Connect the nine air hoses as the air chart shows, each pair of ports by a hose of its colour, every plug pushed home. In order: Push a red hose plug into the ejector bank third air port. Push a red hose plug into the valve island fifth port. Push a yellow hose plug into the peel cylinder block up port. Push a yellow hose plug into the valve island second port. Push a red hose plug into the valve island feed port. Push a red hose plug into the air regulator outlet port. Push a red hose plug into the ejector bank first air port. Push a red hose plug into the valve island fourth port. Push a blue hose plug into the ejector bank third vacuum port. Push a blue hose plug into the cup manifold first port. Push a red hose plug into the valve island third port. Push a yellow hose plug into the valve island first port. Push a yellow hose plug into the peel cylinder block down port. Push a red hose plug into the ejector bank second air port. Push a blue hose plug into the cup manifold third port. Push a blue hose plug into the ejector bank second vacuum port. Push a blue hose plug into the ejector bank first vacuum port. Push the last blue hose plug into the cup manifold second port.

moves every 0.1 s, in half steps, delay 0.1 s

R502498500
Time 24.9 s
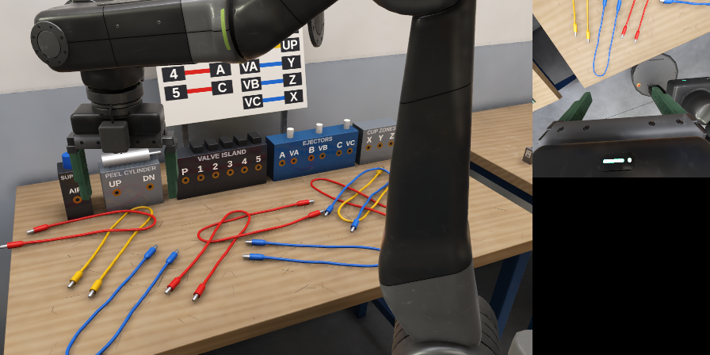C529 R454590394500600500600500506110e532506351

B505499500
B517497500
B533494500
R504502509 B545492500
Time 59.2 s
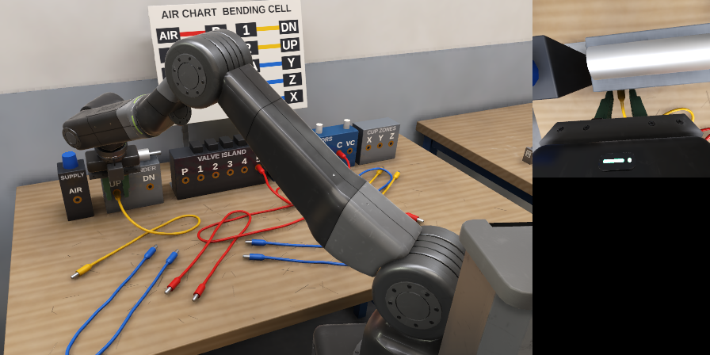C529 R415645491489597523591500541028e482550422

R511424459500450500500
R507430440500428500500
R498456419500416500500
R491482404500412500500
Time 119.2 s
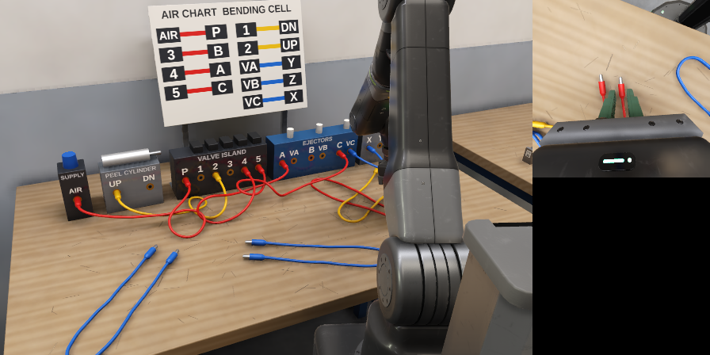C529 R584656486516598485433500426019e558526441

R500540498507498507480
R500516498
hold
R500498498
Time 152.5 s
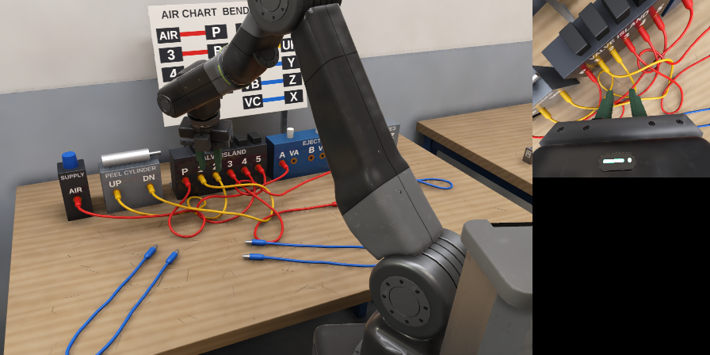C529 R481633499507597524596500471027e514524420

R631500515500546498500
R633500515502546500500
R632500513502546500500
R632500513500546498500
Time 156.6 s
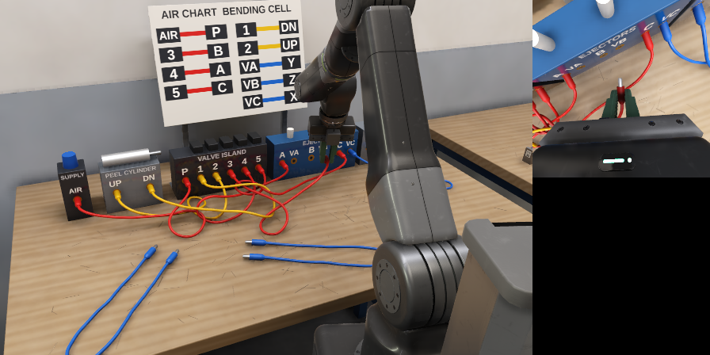C529 R541646534493597524597500526012e543532447

R484530533500470500500
R493516516500488500500
R499504504
hold
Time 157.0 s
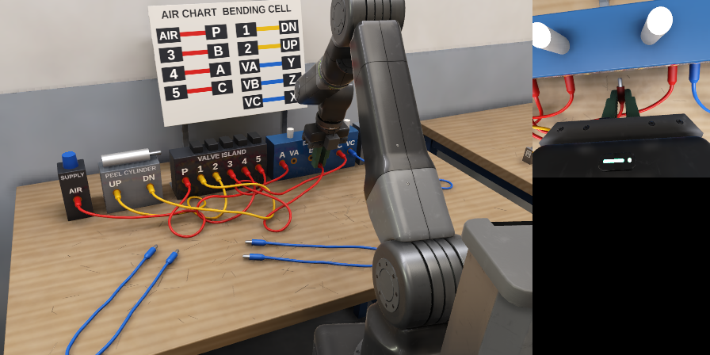C529 R539650539490597523592500538012e543536452

hold
R499498504502498500500
R496496509502496500500
R492496514
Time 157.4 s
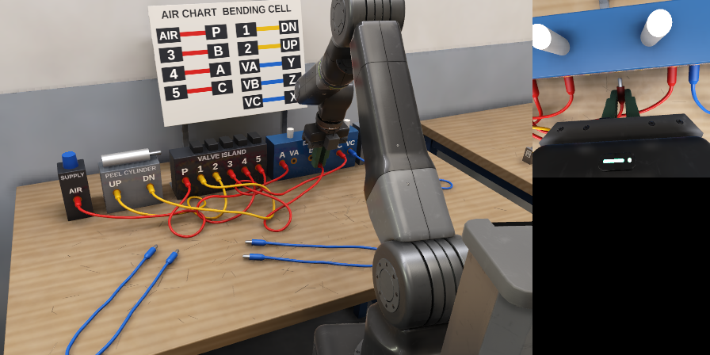C529 R538650540490597524592500539012e543537452

R493498518
R493498519
R491498520
R491498518
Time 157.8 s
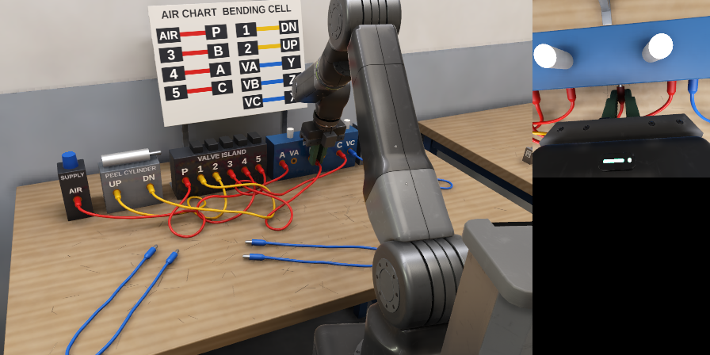C529 R537650543490597523592500540012e542540454

R493498516
hold
hold
R500498500
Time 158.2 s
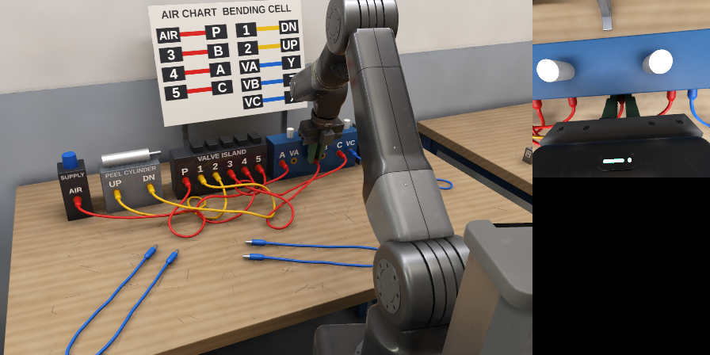C529 R536650545490597523592500540012e541541455

R501498494
R503496493
hold
R501496494
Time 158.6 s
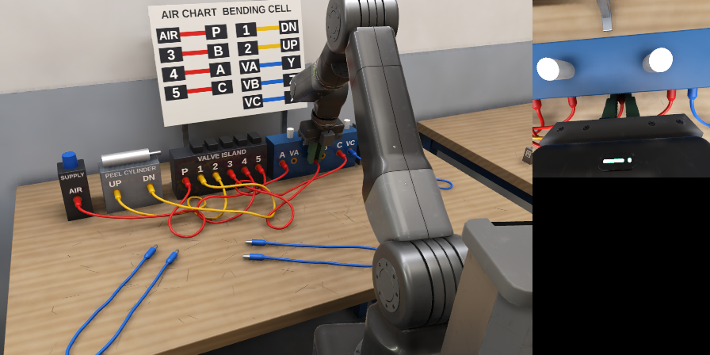C529 R536650545490597524592500540012e542540455

hold
R501496494500500500516
hold
hold
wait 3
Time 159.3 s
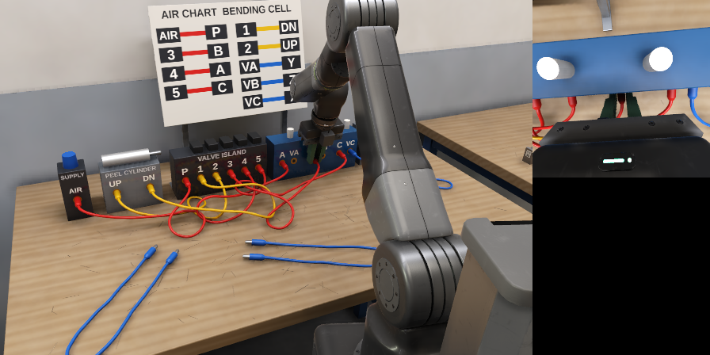C529 R536650544490597524592500540028e542539454

R502496498
R503476493500498500500
R505450483500496500500
R505426460500486500500
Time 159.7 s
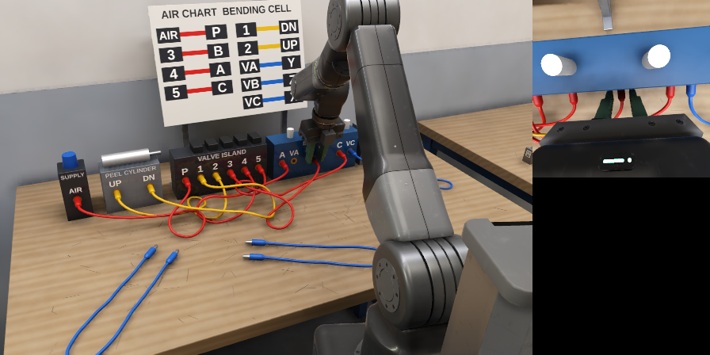C529 R537647543490597524591500541028e542536451

R502420435500476500500
R484444409500470500500
R460476391498466500500
R447494386498466500500
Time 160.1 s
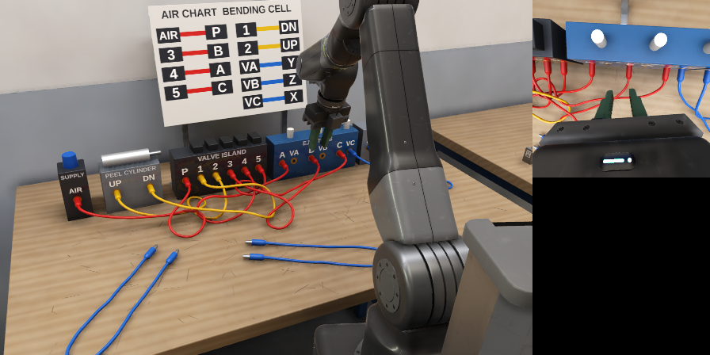C529 R534633527485596522582500557028e544523436

R446498384500466500500
R446500382500466500500
R446502382498468500500
R446502384498468500500
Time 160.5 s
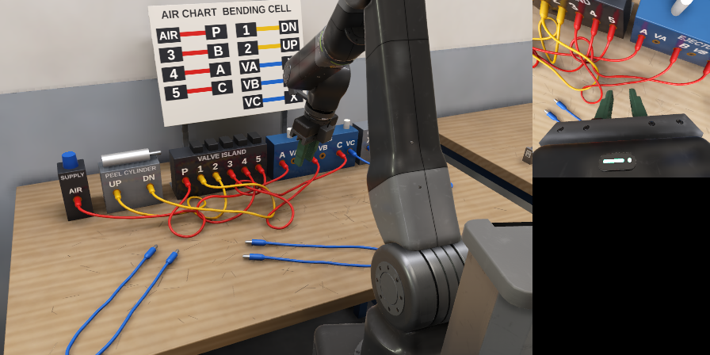C529 R521633499480597517563499578028e541515420

R447500386498466500500
R448500383498466500500
R448502383500468500500
R446502384500468502500
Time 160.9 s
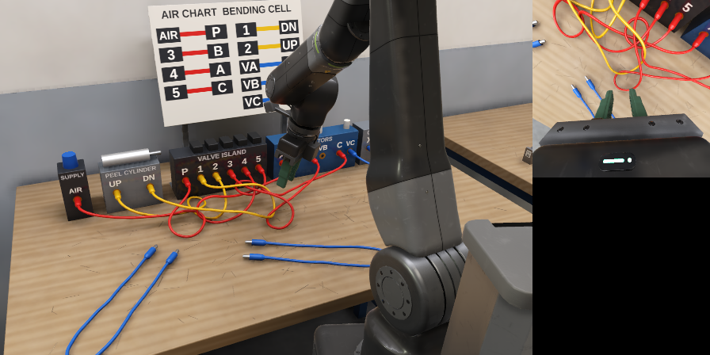C529 R509634474477597511541499591028e540509406

R449508387498466502500
R456538404498462500500
R466566425498462500500
R480570459498470500500
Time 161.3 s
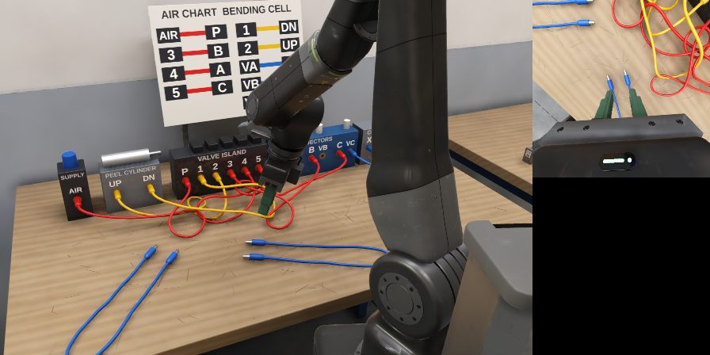C529 R499642453475597504515500599028e536509401

R493556485500480500500
R502532498
R502510500
hold
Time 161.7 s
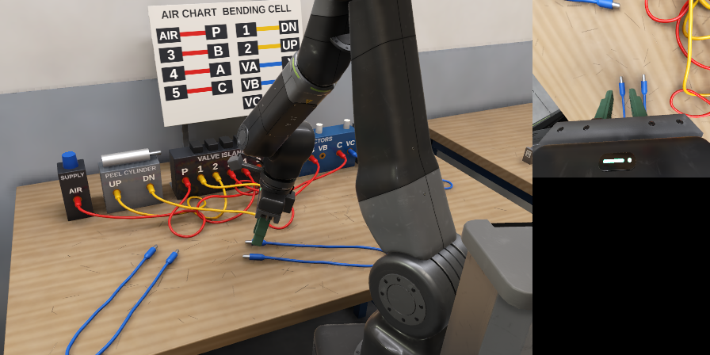C529 R498650451474597502506500600028e531512407

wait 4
R500500500
hold
hold
hold
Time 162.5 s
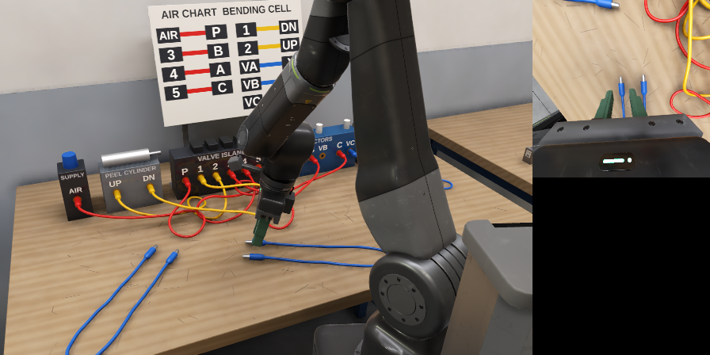C529 R498650451474597502506500600028e530512407

R502524500
R502548500498498502500
R502556500
R502550500500500500472
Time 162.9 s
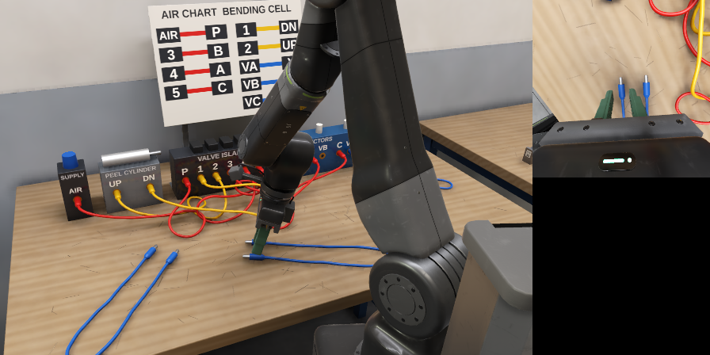C529 R498658451473596501505501600028e525516414

R502530500
hold
hold
hold
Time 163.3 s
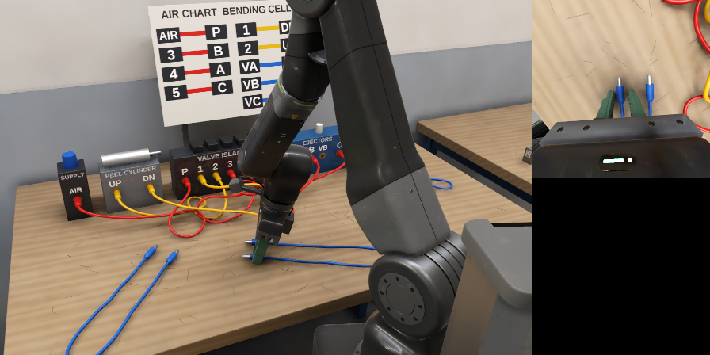C529 R498662451474597501506500600012e523519418

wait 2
R502498498
R502492498
R502472500
R502448500500504500500
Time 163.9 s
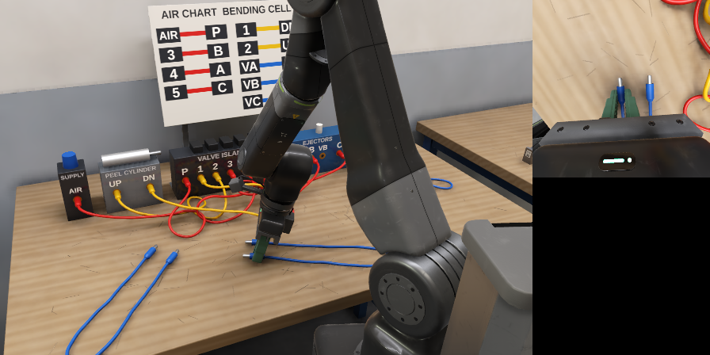C529 R498660451474597501506500600012e524517415

R507418505500512500500
R519402517500520500500
R547424546500524500500
R574462572500526500500
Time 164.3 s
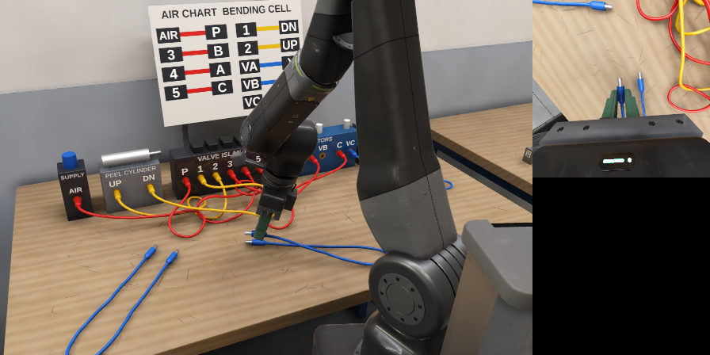C529 R503642456474596505519500598012e537509403

R587488588500524500500
R592498591500524500500
R592500591500524500500
R591500589502524498500
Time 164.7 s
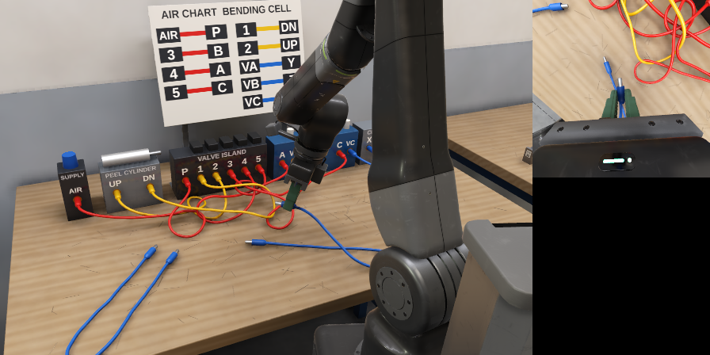C529 R523640476474596509536501593012e544511412

R593502589502524498500
R593502589502522500500
R591502589502522500500
R591500589500524498500
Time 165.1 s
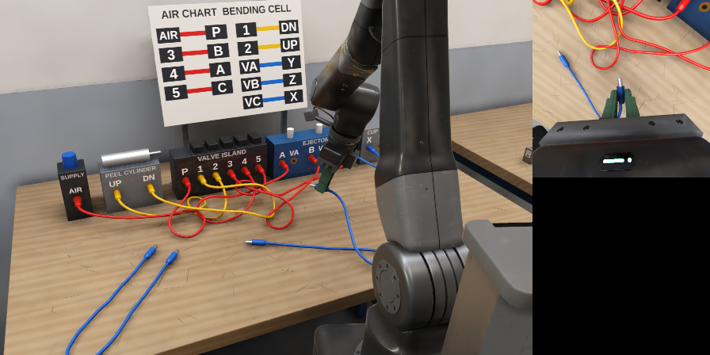C529 R543640495477596513552501586012e550515424

R591500589500524498500
R591500587502524500500
R591500587502524500500
R591500587500522500500
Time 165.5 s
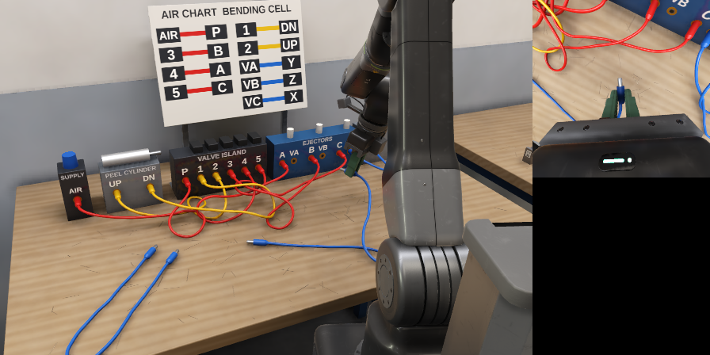C529 R563640515480596517567501575012e559522436

R589500588500522500500
R589500588502524498500
R589498588502524498500
R591498585502524500500
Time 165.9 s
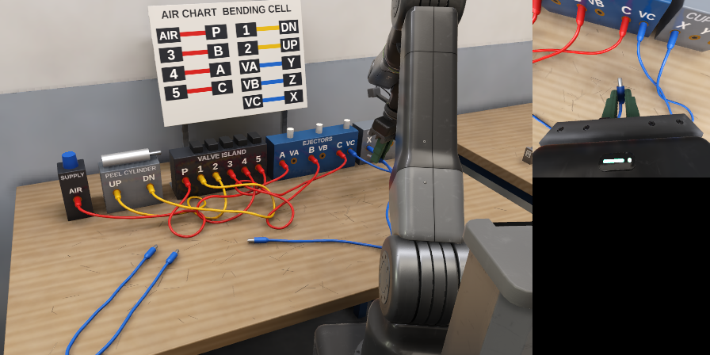C529 R583640535483597520579501562012e567533449

R591500587502524500500
R585504588502524500500
R563522588502524500500
R538540585502522500500
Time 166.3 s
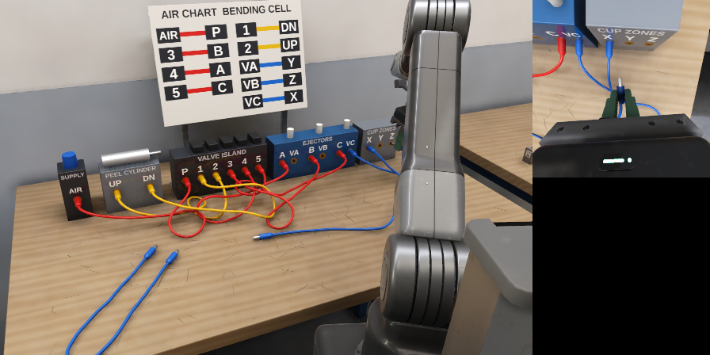C529 R600641552486597522588501548012e576549462

R508544568502516498500
R490536545502508498500
R485518521
hold
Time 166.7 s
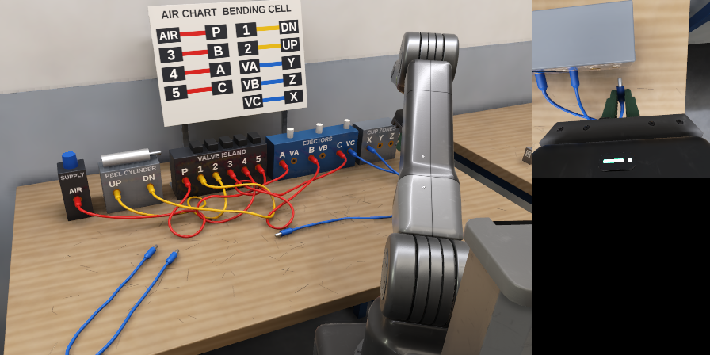C529 R601651565490597524592500540012e576561469

hold
hold
hold
hold
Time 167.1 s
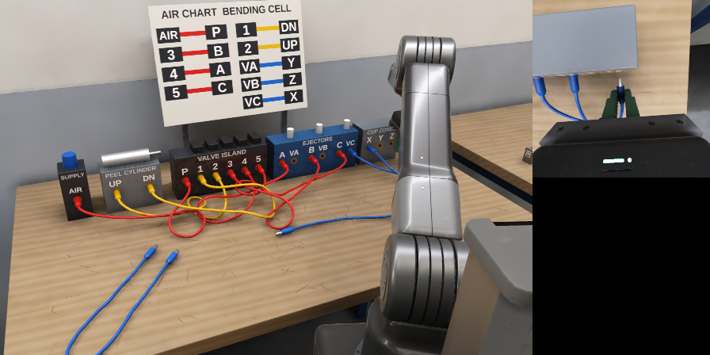C529 R601650565490596524592500540012e576561469

R497498496
R495496497
hold
hold
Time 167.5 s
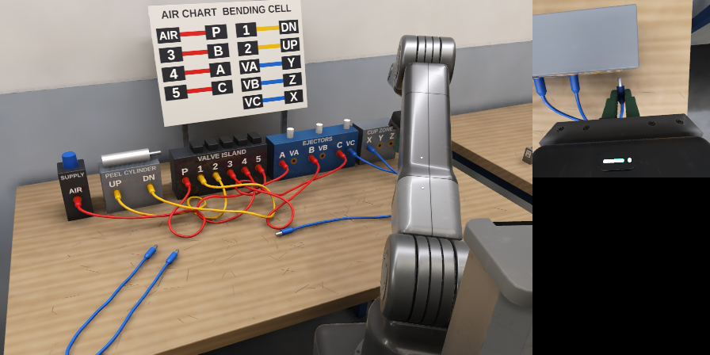C529 R601650565490596524592500540012e575561469

hold
R498498502500502500500
R496498509498504500500
R491498516
R489500518
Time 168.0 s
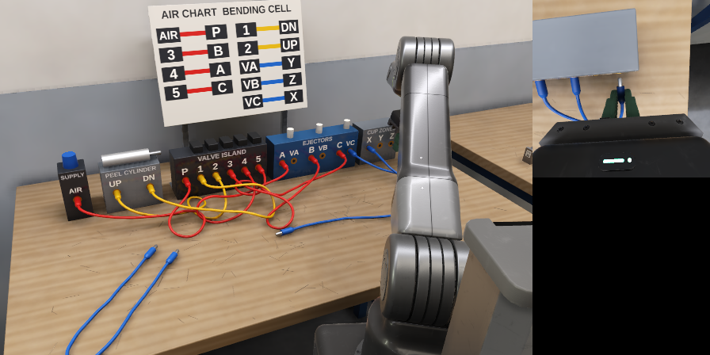C529 R600650567490597523592501538012e575564471

R491498518
R491498518
R491498518
R491498516
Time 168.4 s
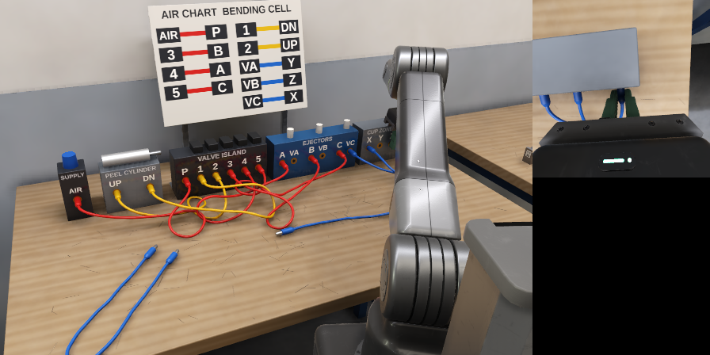C529 R599650570490597522592501538012e574568473

hold
hold
R498498500
R501498496
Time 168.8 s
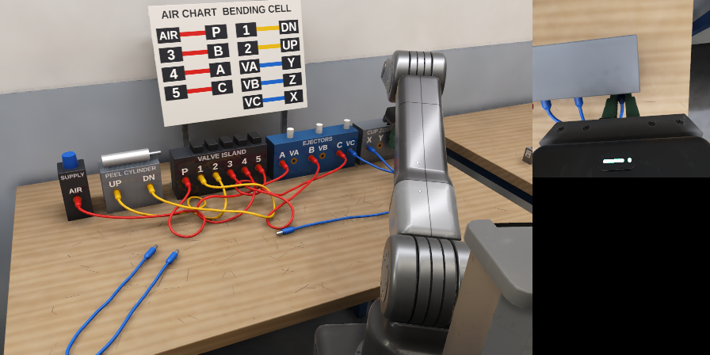C529 R598650571490597523592501538012e574569473

R501498494
hold
hold
R499498494500500500516
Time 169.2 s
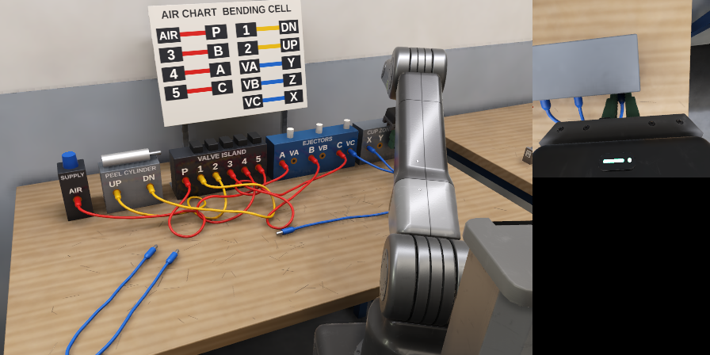C529 R598650571490597524593500538012e574567473

hold
hold
hold
hold
